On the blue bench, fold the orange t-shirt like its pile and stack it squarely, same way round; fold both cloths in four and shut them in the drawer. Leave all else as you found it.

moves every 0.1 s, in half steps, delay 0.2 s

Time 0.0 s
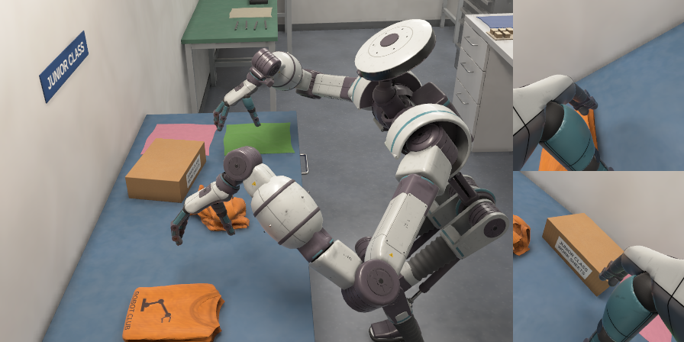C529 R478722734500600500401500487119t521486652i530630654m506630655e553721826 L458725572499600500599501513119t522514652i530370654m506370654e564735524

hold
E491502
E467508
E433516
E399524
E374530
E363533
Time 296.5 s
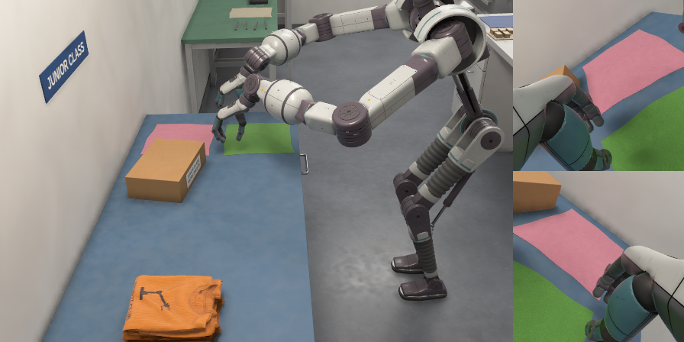C529 R466748817499600500400499495040t521528653i530588655m506588655e573684903 L467746758499600500600501495040t521472653i530412654m506412655e573695671

R498534500 L498532500
R502526500500500500500 L502526500
R500510500
L500504500
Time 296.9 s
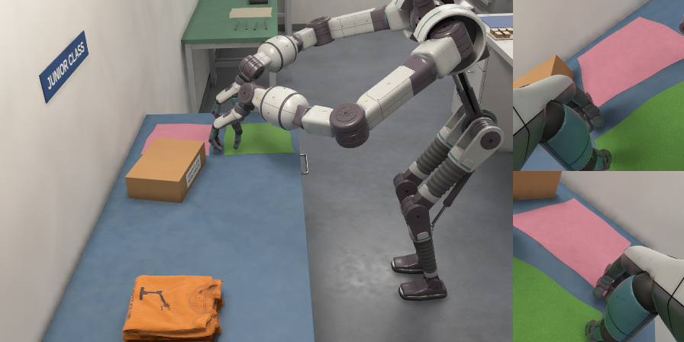C529 R464758817502600500400502496040t521528653i530588655m506588655e571687898 L464756758502600500600498496040t521472653i530412654m506412655e572698675

hold
hold
R500508502 L500508500
R500514502 L500514500
R500514500 L500512500
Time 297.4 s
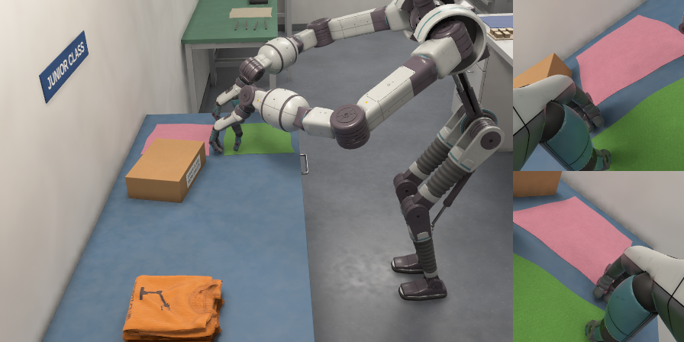C529 R463758817502600500400502497040t521528653i530588655m506588655e571688898 L464757758501600500600499496040t521472653i530412654m506412655e572699675

L500504498
hold
Ri500501500
hold
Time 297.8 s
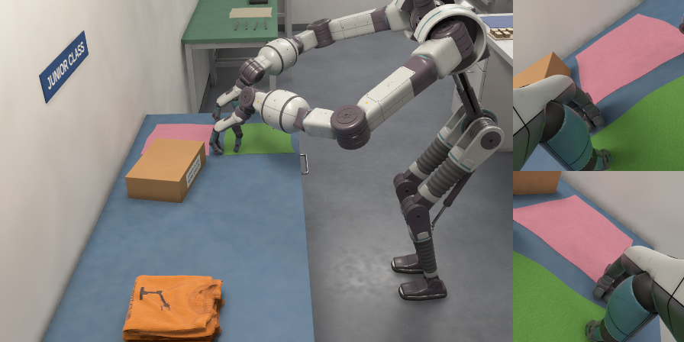C529 R463760817501600500400501497040t521528653i530588655m506588655e571688898 L464758758501600500600499496040t521472653i530412654m506412655e573699675

Li500499500
hold
R500506500i500501500 L500506500i500499501
R500508500 L500508500
hold
Ri500501500
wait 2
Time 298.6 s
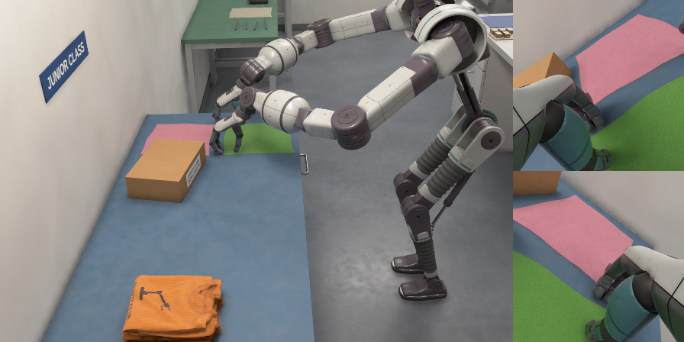C529 R464760817501600500400501497040t521528653i530588655m506588655e572689898 L464758758500600500600500496040t521472653i530412655m506412654e573700675

R502508500t500504500i500497500m500496500 L502510498t500498501i500504500m500504500
R504508500t500506500i500496500m500495500 L504510498t500496501i500506500m500505500
R506508500m500495500 L506510500t500496500m500505500
R506508500t500505500i500495500m500495500 L506510500t500494500i500508499m500505500
R504508500t500505500i500496500m500495500 L506510500t500494500i500507500m500505500
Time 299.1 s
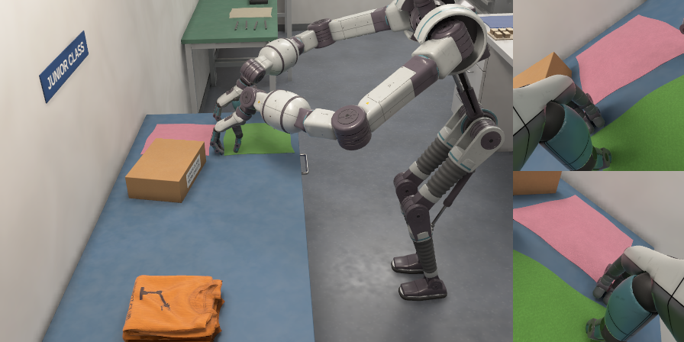C529 R464760817501600500400501497034t521531653i530586654m506585655e572689898 L464758758500600500600500496035t521470654i530414655m506416655e573700675

R504508500t500504500i500495500m500495500 L506510500i500507500m500505500
R506508500t500505500i500495500m500495500 L508510500t500495500i500506500m500505500
R506508500t501505500i500495500m500495500 L508510500t500494500i500508499m500505500
R506508500t501505500i500495500m500494500 L508510500t500494500i500508499m500505500e498496498
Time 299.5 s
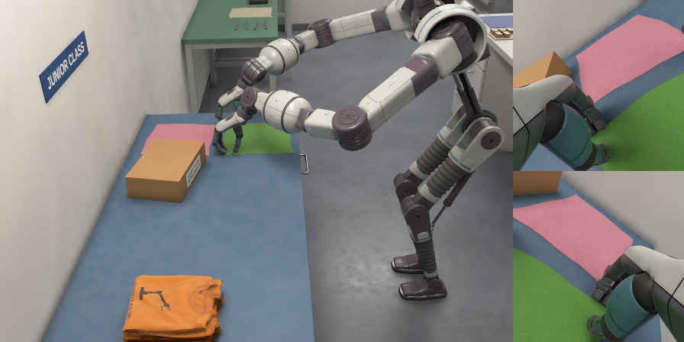C529 R465760817501600500400501497024t521536653i530582655m506579655e572689899 L466758758500600500600500496023t521464654i530421655m506421655e574700674

R506508502t501505500i500495500m500494500 L506510500t500495500i500507500m500505500
R506508502t500505500i500495500m500494500 L504510500t500494500i500505500m500505500
R504508500t500505500i500494500m500494500 L504508500t500494500i500506500m500505500
R504508500t500505500i500494500m500494500 L506510500t500494500i500507500m500505500
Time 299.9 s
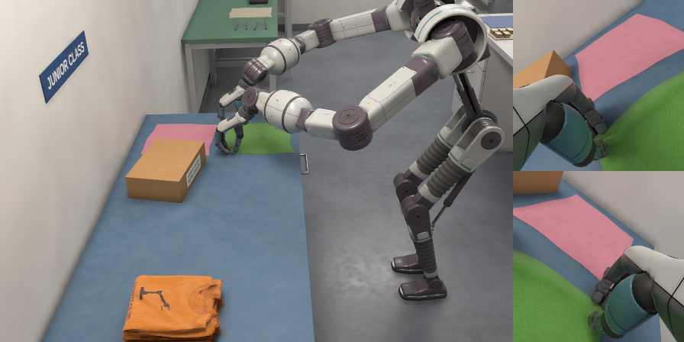C529 R467760817501600500400501497012t521542653i530577655m506572655e573689900 L467758758501600500600499496010t521458654i530429655m506427655e574699673

R506508500t500506500i500494500m500494500 L508510500t500494500i500507500m500505500
R506508500t500506499i500493499m500494499 L508510500t500494500i500507499m500505500
R506508500t500506499i500493499m500494499 L506510500t500493499m500506499
Rt500506499i500493499 Lm500503499
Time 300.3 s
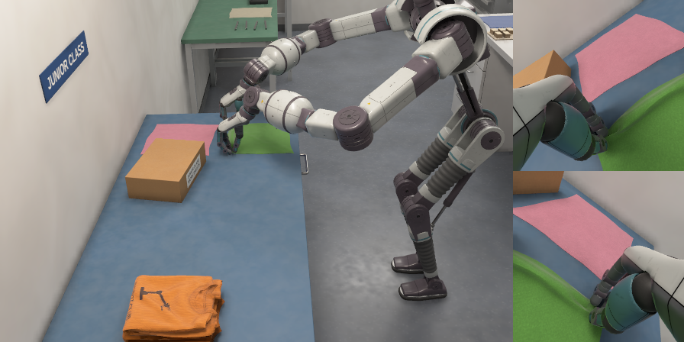C529 R468760817501600500400501497001t521547654i530571655m506565655e573689901 L468758758501600500600499496000t521451654i530434656m506433655e574699672

Ri500495500 L502510498t501489496i499510496m500504498
Rt500505500i500495500 Lt502480492i498516494m501507496
Rt501505499i500497499m500498500 Lt503473488i498521491m501509495
Rt502515495i499491496m501495498 L500508498
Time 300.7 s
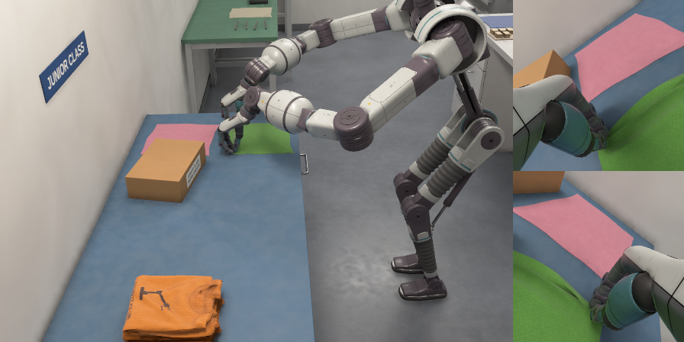C529 R468760817501600500400501497000t521551654i530564655m506561655e574689901 L469758758501600500600499496000t521448653i530437655m506435655e575700672

Rt503525490i499484493m501492496
Rt503527488i499482492m501492495
hold
hold
hold
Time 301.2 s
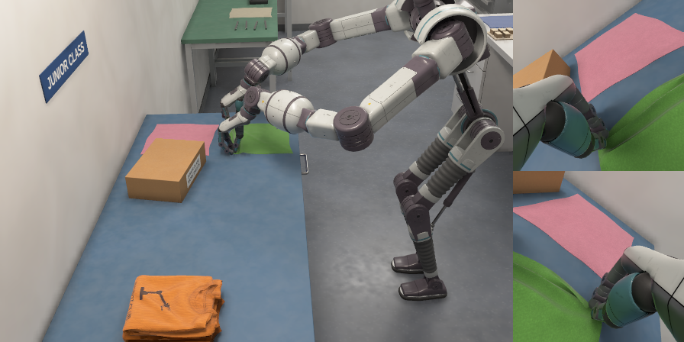C529 R468760817501600500400501497000t521554653i532564655m506558653e574689901 L469758758501600500600499496000t521448653i530437655m506436654e575700672

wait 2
R502502500 L502502498
R502494500 L502494498
R504484500500500502500e498486508 L504484500
R508474500t503524490 L508474500500500502500
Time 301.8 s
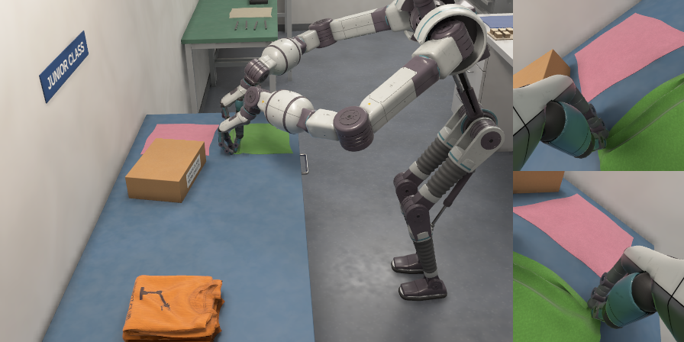C529 R469760817502600500400502497000t521554653i532564655m506558653e574689901 L469758758501600500600499496000t521448653i530438655m506436654e575699672

R510470500 L510470500
R512470500 L512470500
R512476498500500500500 L512476502
R510482500 L510482500
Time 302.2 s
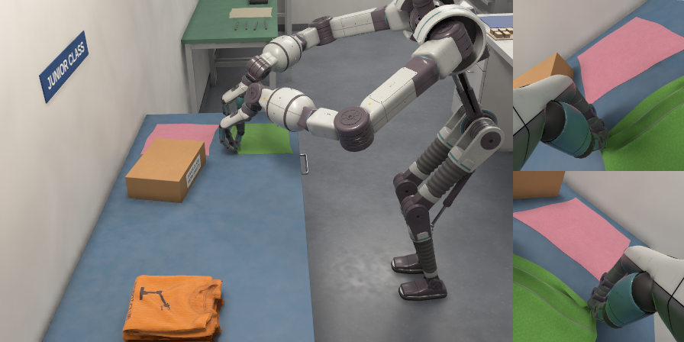C529 R470755817500600500400500497000t521554653i532564655m506558653e574686904 L471753757500600500600500496000t520448653i530438655m506436654e575698670

R508486500 L508486500500500500500
R506490500 L506490500
R504496500t500497501i497501500m500507502 Le498492498
hold
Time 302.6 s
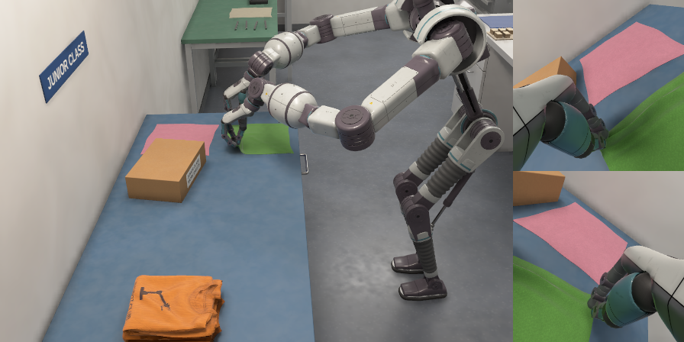C529 R472751817500600500400500497000t521554653i532564655m506558653e575685905 L473749758500600500600500496000t520448653i530438655m506436654e576697668

Rt499497500i498501500m499506501
R500502500
Rt501501499i501499499
Rt501503499i500498499m500499500
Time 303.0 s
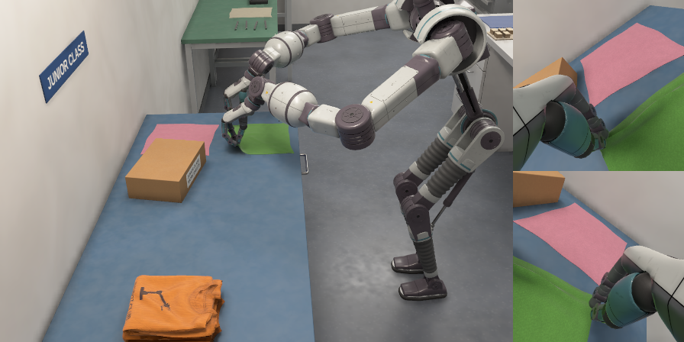C529 R473750817500600500400500497000t520551653i530566655m506564655e575685905 L473749758500600500600500496000t520448653i530438655m506436654e575696668

Rt502508498i500494498m501498499
Rt501504499i500497499m501499499
Rt501503499
Rt501502499m500499500
Rt501503499
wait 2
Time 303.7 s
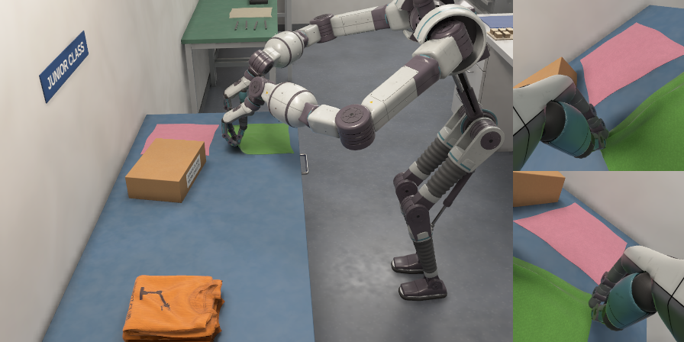C529 R472750817500600500400500497000t520551653i531565655m506564654e575685905 L473749758500600500600500496000t520448653i530438655m506436654e575696668

hold
Rt501503499
hold
hold
hold
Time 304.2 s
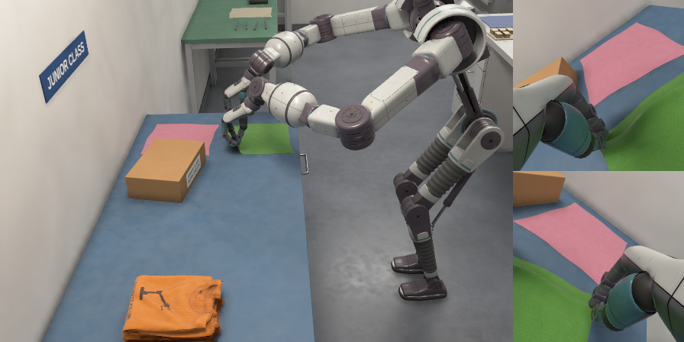C529 R472750817500600500400500497000t520551653i531565655m506564654e575685905 L473749758500600500600500496000t520448653i530438655m506436654e575696668

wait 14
Ri500498499
Rt501502499i500498500
hold
hold
hold
Rt501503499
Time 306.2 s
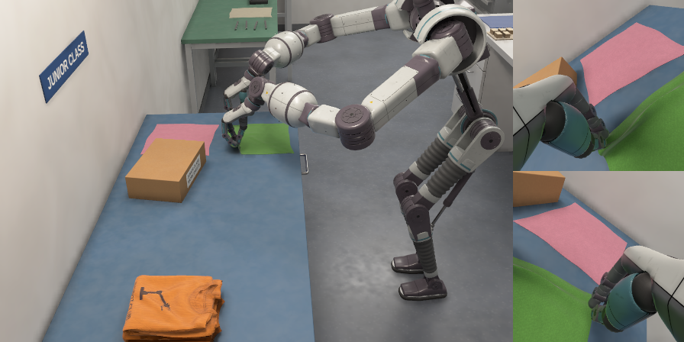C529 R472750817500600500400500497000t520551652i531565655m506563654e575685905 L473749758500600500600500496000t520447653i531438655m506436654e575696668

hold
hold
hold
hold
hold
hold
hold
hold
hold
Ri499498499
hold
hold
hold
hold
hold
hold
hold
hold
Ri500499499
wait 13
R498500500
R494500498t500495501i500506501m500507501
R490502498t500480502i501519502m500515502
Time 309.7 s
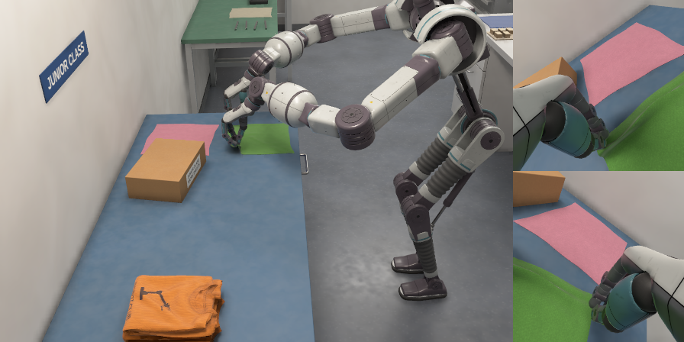C529 R472750817500600500400500497000t520551652i530565654m506563654e575685905 L473749758500600500600500496000t520447653i531438655m506436654e575696668

R488504498500498500500t501473501i502530502m500529502
R488504498t500475500i500520500m500522500
R490504496t500486499i499512498m500515498
R490504496500498500500t500494499
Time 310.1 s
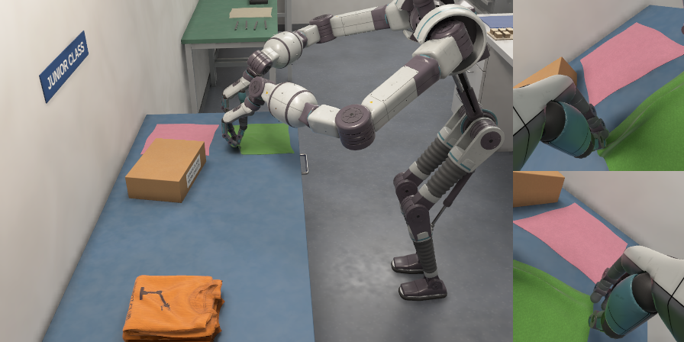C529 R471751817500600500400500496024t520536654i531582656m506578656e574685904 L473749758500600500600500496000t520447653i531438655m506436654e575696668

R490506496t501499500i499502499m500503499
R488508496
R490508498
R490508500500498502500
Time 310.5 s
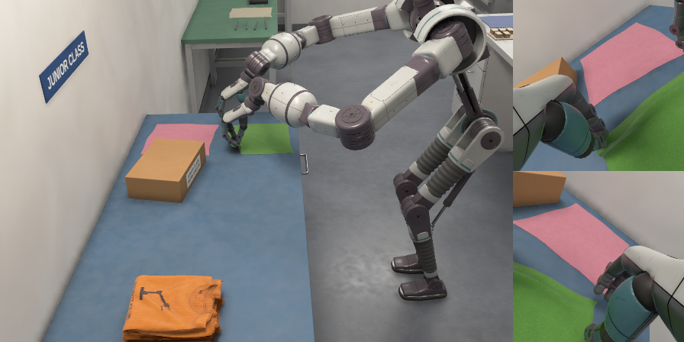C529 R468752816501600500400501495051t521522653i530594654m506593654e573686902 L473749758500600500600500496000t520447653i531438655m506436654e575696668

R490508498
R492510498
R494510498
R496512500500498500500
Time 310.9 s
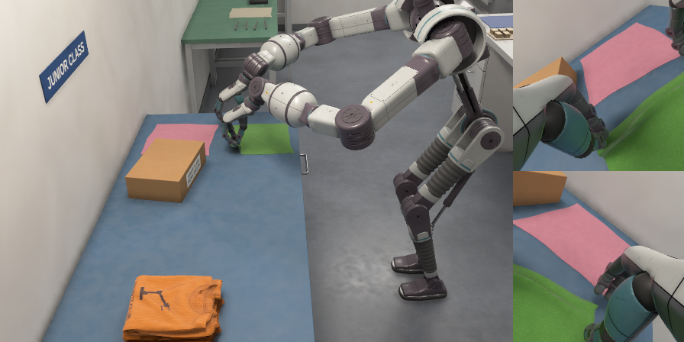C529 R466754815500600500400500494051t521522653i530594654m506594654e572687900 L473749758500600500600500496000t520447653i531438655m506436654e575696668

R498514498
R500512500e498498498
R502510500
R500506500
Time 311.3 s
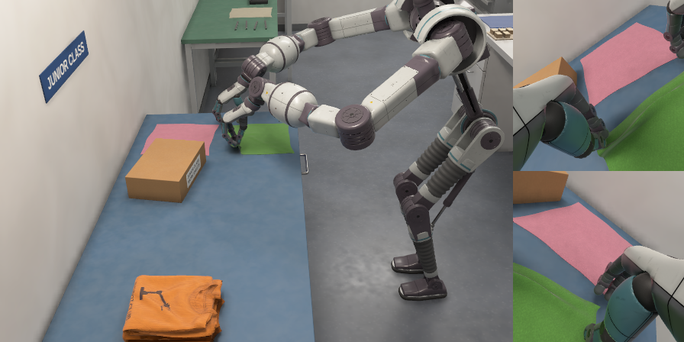C529 R465756815500600500400500493051t521522653i530594654m506594654e572687900 L473749758500600500600500496000t520447653i531438655m506436654e575696668

R500506500
R500502500
hold
hold
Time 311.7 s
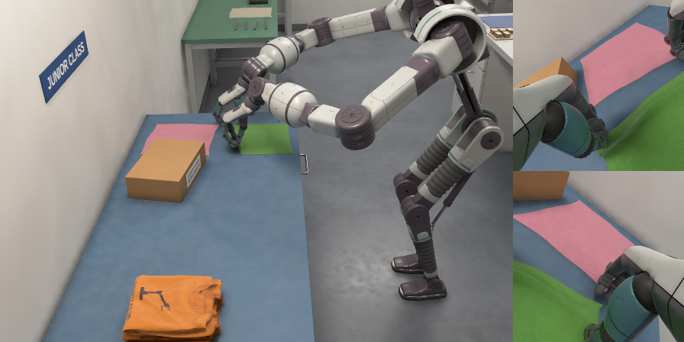C529 R465758815500600500400500493051t521522653i530594654m506594654e572687900 L473749758500600500600500496000t520447653i531438655m506436654e575696668

hold
R500506500
R500512500
R500516500
R500514500
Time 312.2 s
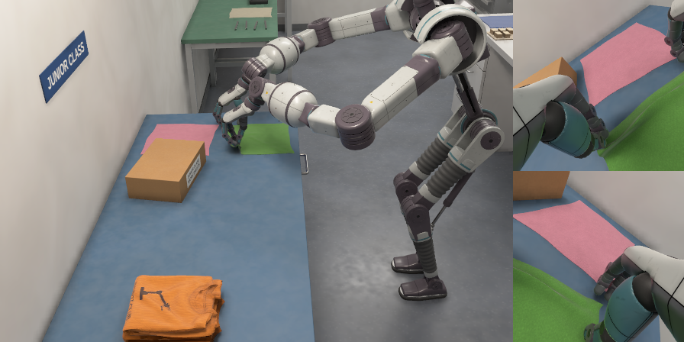C529 R465758815500600500400500493051t521522653i530594654m506594654e572688900 L473749758500600500600500496000t520447653i531438655m506436654e575696668

R500510500
hold
hold
hold
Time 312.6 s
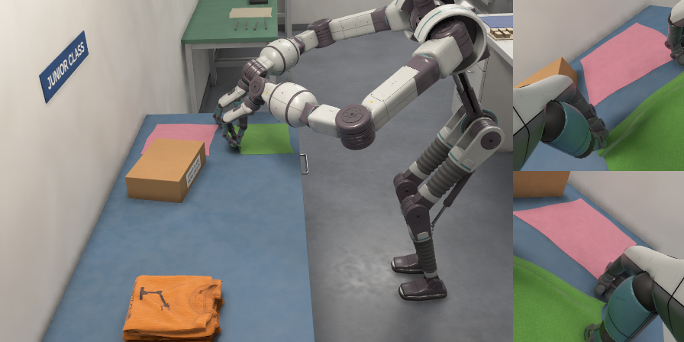C529 R465760815500600500400500493051t521522653i530594654m506594654e572689899 L473749758500600500600500496000t520447653i531438655m506436654e575696668

hold
Rt501500500
Rt501501500
Rt501505500i500496500m500496500
R502506502i500495500m500495500
R504506502
R506506502t500504500i500496500m500495500
Rt500504500i500496500m500495500
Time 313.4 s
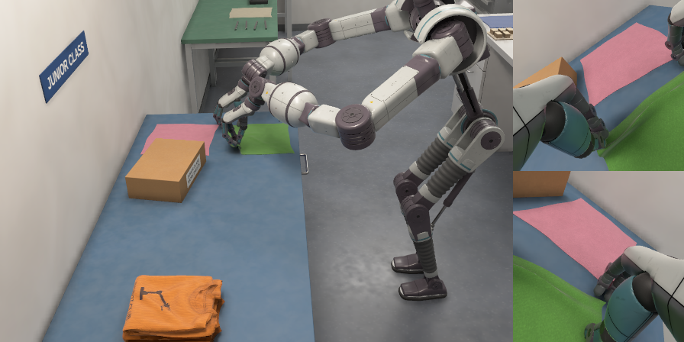C529 R466760815500600500400500493045t521525653i530590654m506590654e572689899 L473749758500600500600500496000t520447653i531438655m506436654e575696668

R504506500t500504500i500496500
R506506500t500504500i500496500m500495500
R506506502t500504500i500496500m500496500
R504506502t500504500i500496500m500495500
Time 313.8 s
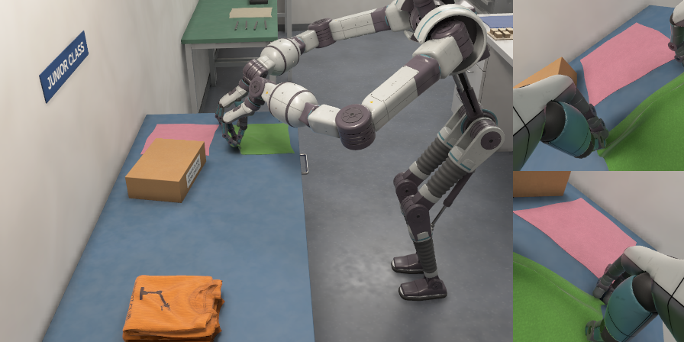C529 R467760815500600500400500493036t521529653i530585654m506585654e573689900 L473749758500600500600500496000t520447653i531438655m506436654e575696668

R504506502t500504500i500496500m500495500
R504508502t500504500i500496500m500495500
R504508502t500504500i500496500m500495500
R504508502t500504500i500496500m500495500
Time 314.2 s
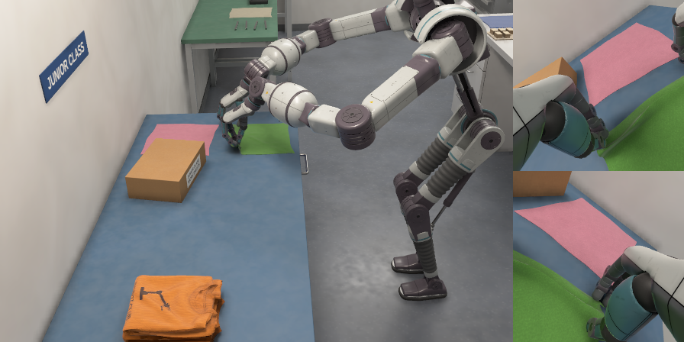C529 R468760815500600500400500493028t521532653i530581654m506580654e573689901 L473749758500600500600500496000t520447653i531438655m506436654e575696668

R504508502t500504500i500495500m500495500
R504508502t501504500i500495500m500495500
R506508502t501504500i500495500m500495500
Rt501504500i500495500m500495500
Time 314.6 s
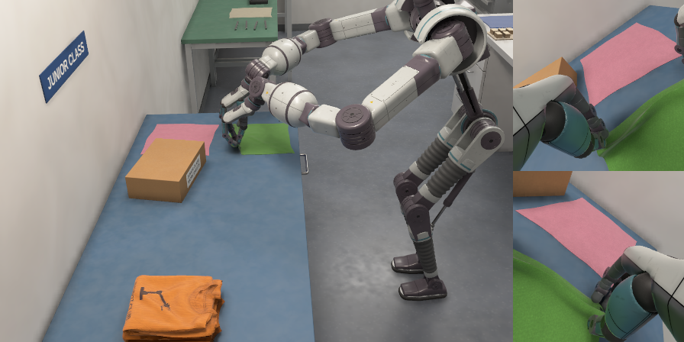C529 R469760815500600500400500493017t521537653i530575655m506573654e574689901 L473749758500600500600500496000t520447653i531438655m506436654e575696668

R504508502t500504500i500495500m500495500
R506508502t500504500i500495500m500495500
R506508502t500505500i500495500m500495500
Rt500504500i500494500m500495500
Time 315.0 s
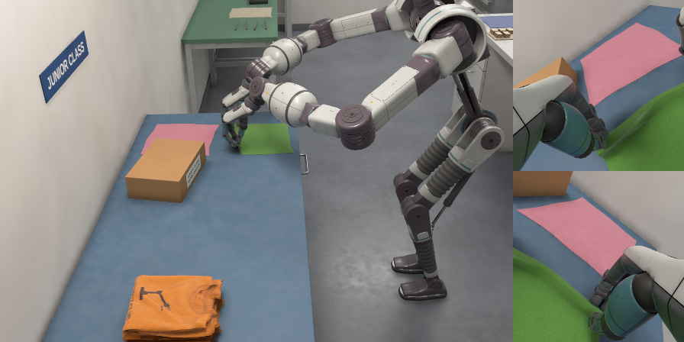C529 R470760815500600500400500493008t521540653i530570655m506568655e574689902 L473749758500600500600500496000t520447653i531438655m506436654e575696668

Rt500505500i500494499
Rt501502500i500494499m500498499
Rt502513496i499491496m500495497
Rt503522493i499485494m501491496
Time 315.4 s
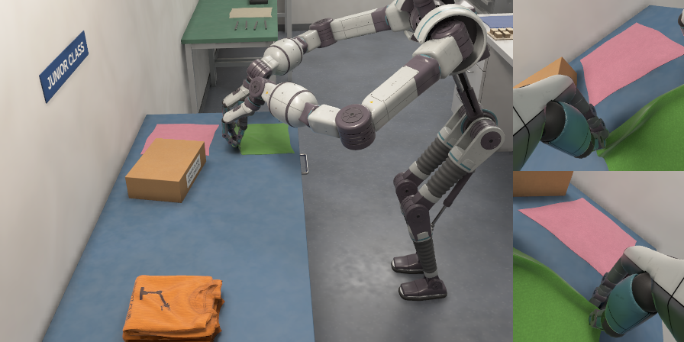C529 R470760815500600500400500493001t521543654i530566656m506563655e574689902 L473749758500600500600500496000t520447653i531438655m506436654e575696668

R500508502t504528489i499482492m501489495
Rt504527490
hold
Rt503526490
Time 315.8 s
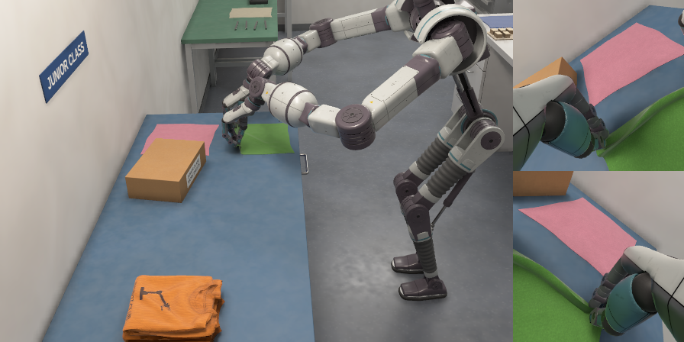C529 R471760815500600500400500493000t521546653i531563655m506560654e575690902 L473749758500600500600500496000t520447653i531438655m506436654e575696668

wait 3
R502500502 L500500500
R504494502500502500500 L502498500
R508482502 L504496500
R512472500500502500500e500482510 L506492500
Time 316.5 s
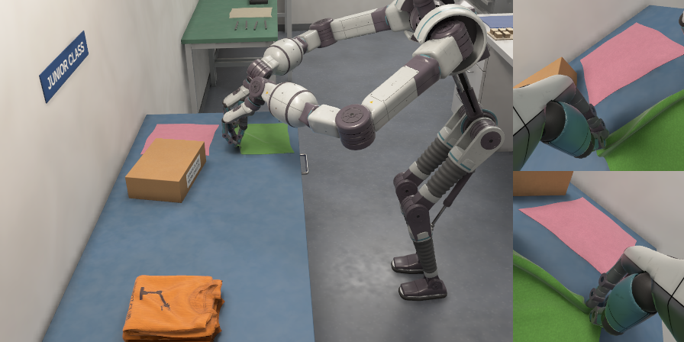C529 R471760816500600500400500494000t521547653i534561654m505560654e575689903 L473749758500600500600500496000t520447653i531438655m506436654e575696668

R516470500 L508490500
R516472502 L508490500
R518474502500502500500 L510492500
R518474502 L510490500
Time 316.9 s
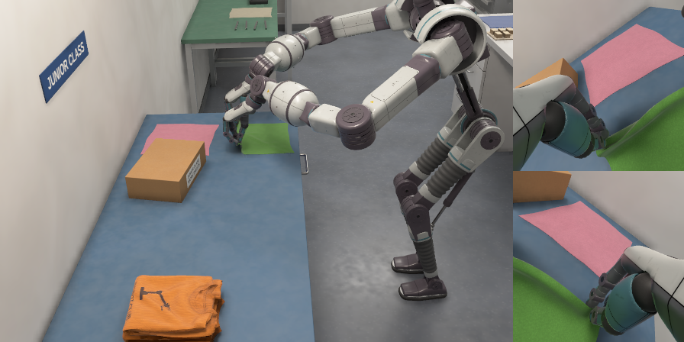C529 R474754816500600500400500494000t521547653i534561654m505560654e575686905 L475747757500600500600500496000t520447653i531438655m506436654e576695667

R520476500 L514488500
R522476500502502498500 L516486500
R522476502 L518484500
R524478502 L518484500
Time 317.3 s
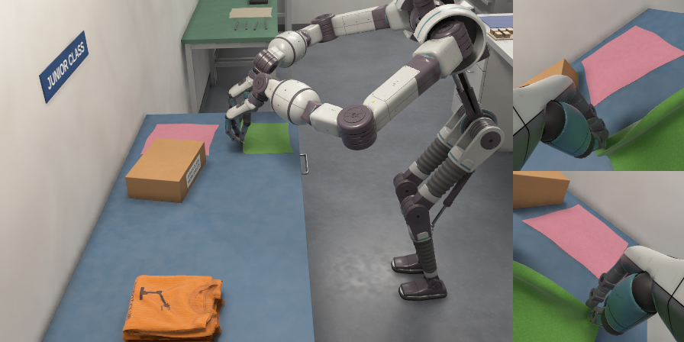C529 R477749816499600500400499495000t521547653i534561654m505560654e577685908 L477745758500600500600500496000t520447653i531438655m506436654e577695666

R522482502 L516486500
R520486500 L516488500
R514490500e502490508 L512490500
R510492500 L508494500
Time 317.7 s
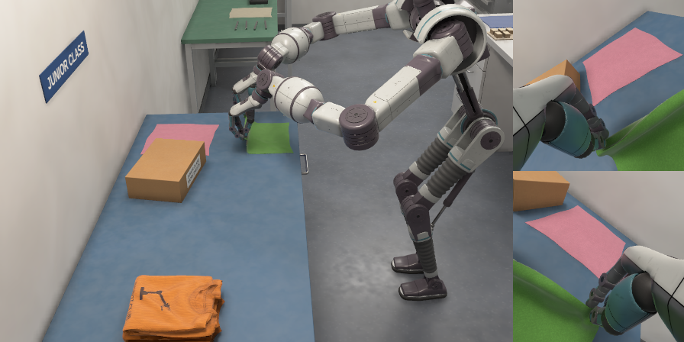C529 R482745816500600501400500496000t521547653i534561654m505560654e578684910 L481741757500600500600500496000t520447653i531438655m506436654e578694664

L504496500
R502500500
hold
hold
